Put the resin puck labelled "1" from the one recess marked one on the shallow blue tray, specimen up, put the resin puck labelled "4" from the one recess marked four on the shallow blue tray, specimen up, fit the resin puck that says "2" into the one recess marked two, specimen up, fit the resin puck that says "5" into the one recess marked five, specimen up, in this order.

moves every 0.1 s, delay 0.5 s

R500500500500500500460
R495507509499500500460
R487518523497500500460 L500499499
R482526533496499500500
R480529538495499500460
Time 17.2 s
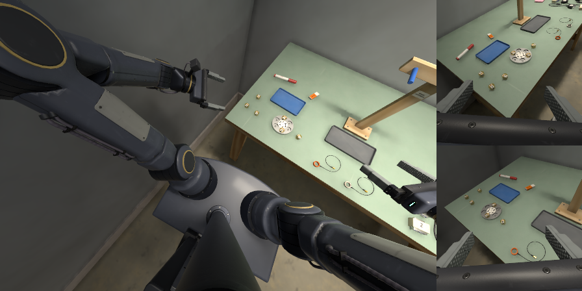C569 R623600277488554584599504511110e567523221 L510612350586551510499520402110e443526292

R479530540494500500460
R479529539494500499500
R478529540495500500500
R479527541495501500500
R479527541494502500500
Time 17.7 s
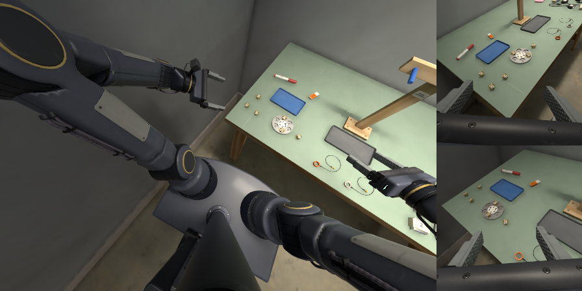C569 R618609288487558581599505512074e570523220 L510612350586551510499520402110e443526292

R480526542494503500500
R482524542494504500500
R484521538495504500500
R484521537494505499500e549533528
R485521540493508499500e551541534
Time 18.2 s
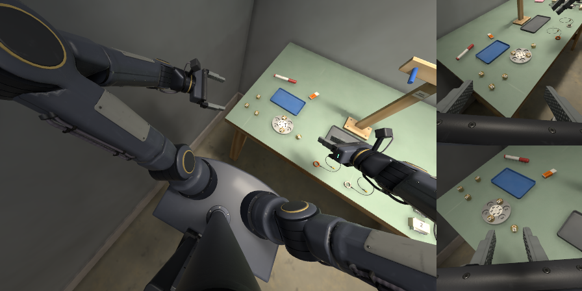C569 R606625311488566574599506511041e586526223 L510612350586551510499520402110e443526292

R487520544493511499500e536538548
R488521544493514498500e517531559
R491521540493515497500
R494520532494514497500
R497517522495511497500
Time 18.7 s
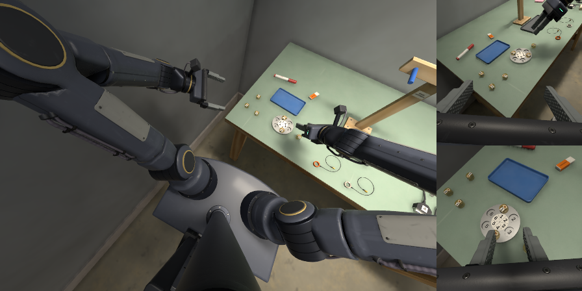C569 R596639333494575566600506502041e610538238 L510612350586551510499520402110e443526292

R499509510498506498500
hold
R500499499
hold
hold
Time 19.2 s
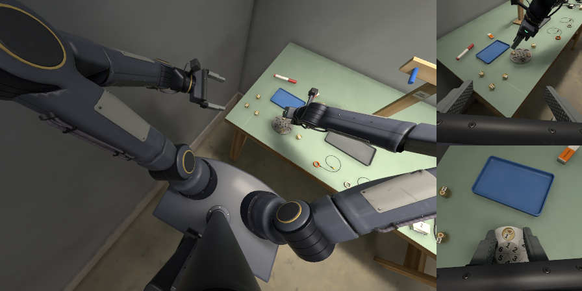C569 R592650352510582556598502479041e619555266 L510612350586551510499520402110e443526291

hold
hold
R500498499
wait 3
R500509500
R500519500
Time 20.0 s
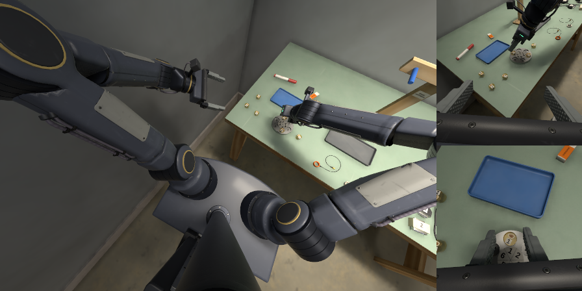C569 R591652355514583554597500474041e618557271 L510612350586551510499520402110e443526291

R499519500
R500512499500500500460
R500507499
R500504499
hold
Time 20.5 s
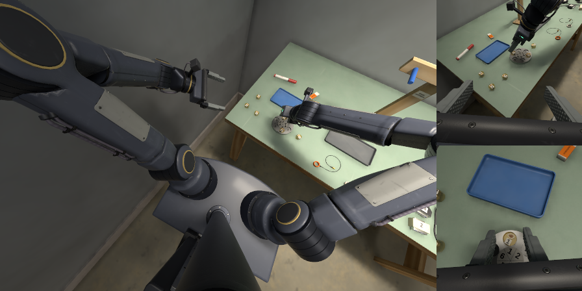C569 R591655356514583554597500474041e619558272 L510612350586551510499520402110e443526292

hold
hold
hold
hold
hold
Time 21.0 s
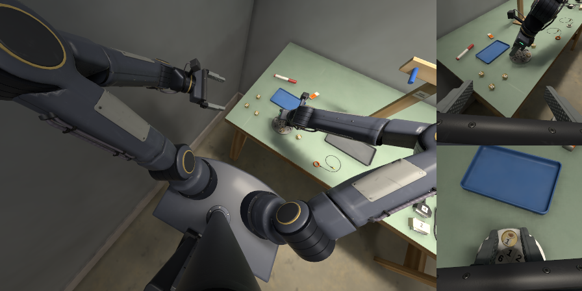C569 R591661356514583554597500474026e620563275 L510612350586551510499520402110e443526291

R500490499
R500481502
R502475516
R504473531e494498506
R506482542500499500500
R508493549
R508502551501499500500
R507507547
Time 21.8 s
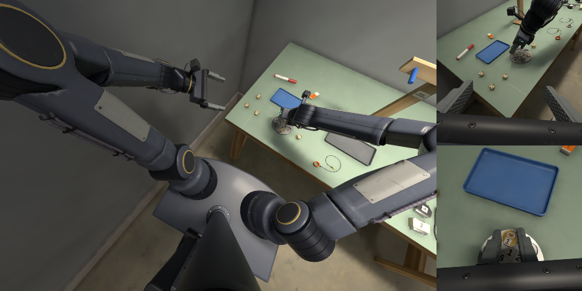C569 R591657356514583554597500474023e619560274 L510612350586551510499520402110e443526291

R506514533
R503518519
R502513507501499499500
hold
R500499499500500500500
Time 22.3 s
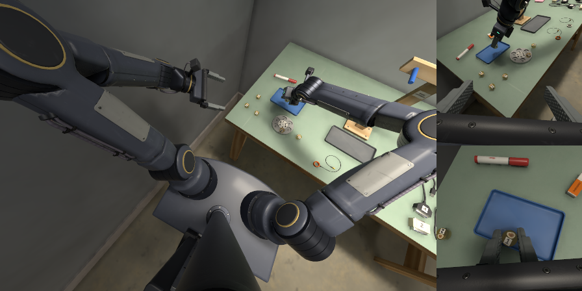C569 R595650379513583553597500476023e616566284 L510612350586551510499520402110e443526291

R500499499
hold
hold
hold
R499506499
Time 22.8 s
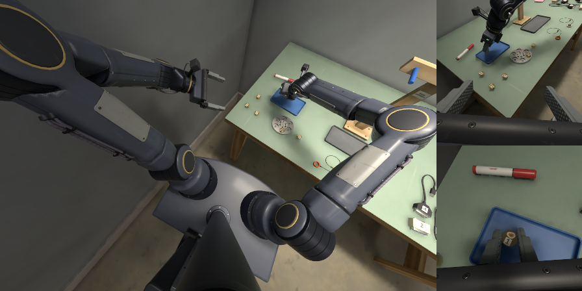C569 R597656390513583554597500477023e614574291 L510612349586551510499520402110e443526291

R499512499
R500511499
R500507499
R500504499
hold
hold
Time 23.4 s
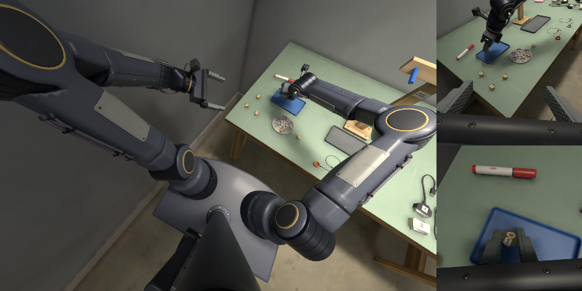C569 R597657390513583554597500476023e614575291 L510612349586551510499520402110e443526291

R500500499500500500518
hold
hold
hold
hold
hold
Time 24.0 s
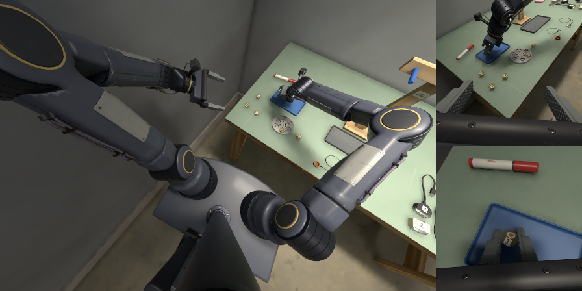C569 R597661390513583554597500476023e614577293 L510612349586551510499520402110e443526291

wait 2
R500491499
R499481497
R497472487
R495468476
R493475464499500501500
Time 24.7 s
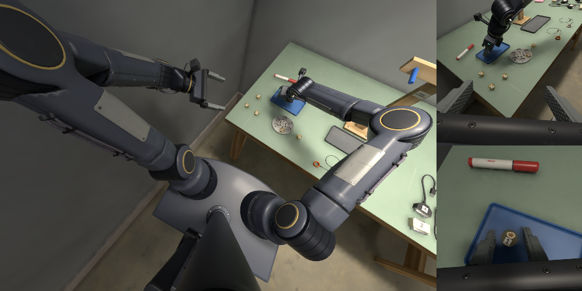C569 R597661390513583554597500476041e614577293 L510612349586551510499520402110e443526291

R491487455e507475472
R490496451499501500500e505478473
R490500450
R489501449
R489501448
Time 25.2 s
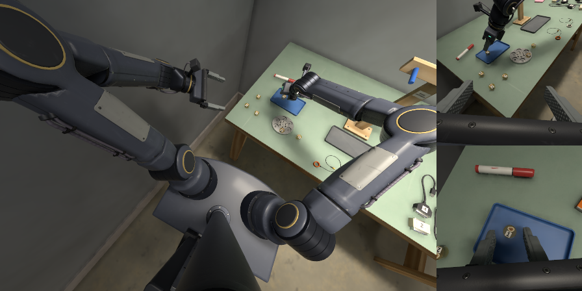C569 R596652386513583554597500476041e615569287 L510612349586551510499520402110e443526291

R490503450499500501500
R490507453
R492512465e504499491
R495515478499501500500e507507500
R498510490
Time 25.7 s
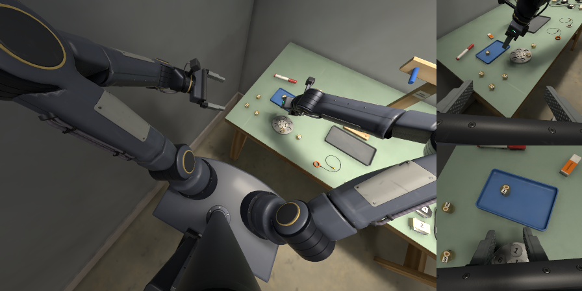C569 R590647359513583553597500476041e616555272 L510612350586551510499520402110e443526291

hold
R499500499
hold
R500501499
R500508499
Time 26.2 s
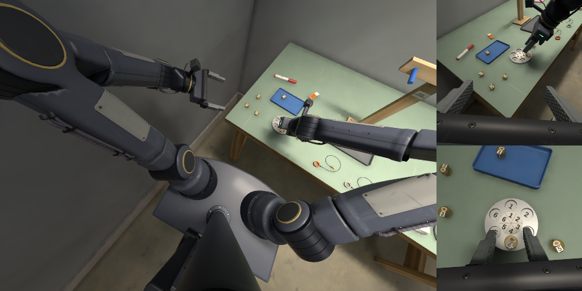C569 R585652338513584553597500475041e617551264 L510612350586551510499520402110e443526292

R500516499
R500516500
R500512499500500500460
R500506499
R500503499
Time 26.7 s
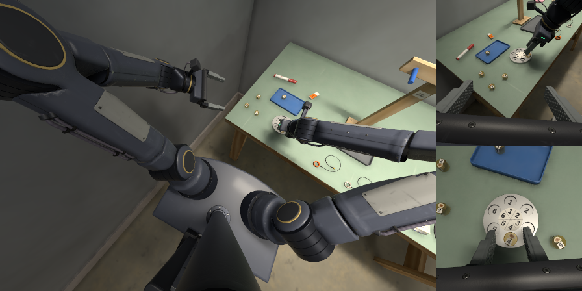C569 R585653338513584552597500475041e618552264 L510612350586551510499520402110e443526291

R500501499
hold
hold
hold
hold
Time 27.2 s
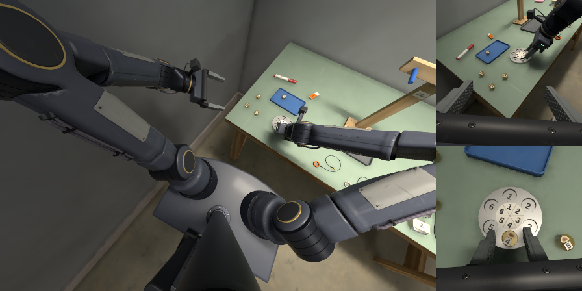C569 R585660338513584552597500475041e621558268 L510612350586551510499520402110e443526291

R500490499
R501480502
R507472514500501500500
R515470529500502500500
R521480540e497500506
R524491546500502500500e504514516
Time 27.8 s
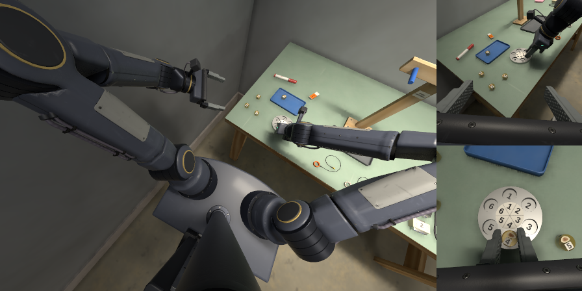C569 R585660338513584552597500475023e621558268 L510612350586551510499520402110e443526291

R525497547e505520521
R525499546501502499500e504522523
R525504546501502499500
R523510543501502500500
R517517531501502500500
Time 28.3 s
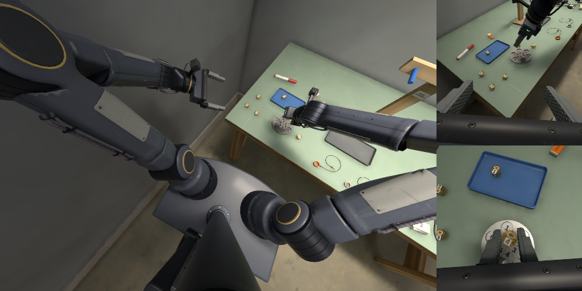C569 R593648352514585551596500473023e616552266 L510612350586551510499520402110e443526292

R509521516
R503513506
R501504501
hold
hold
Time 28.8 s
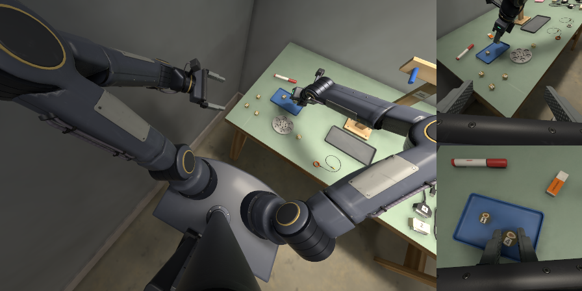C569 R606651377516585551595501469023e618565279 L510612350586551510499520402110e443526291

hold
hold
R499499498
hold
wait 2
R500506499
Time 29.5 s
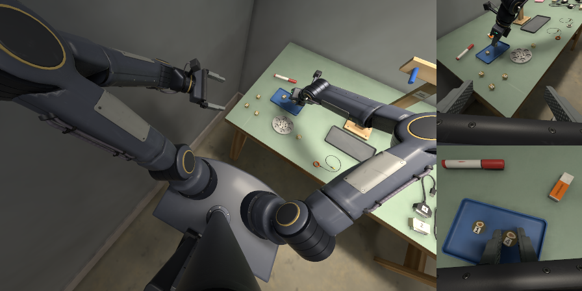C569 R608656380517584551595500468023e618570283 L510612349586551510499520402110e443526291

R500512499
R500511500
R500506500
R499503499
hold
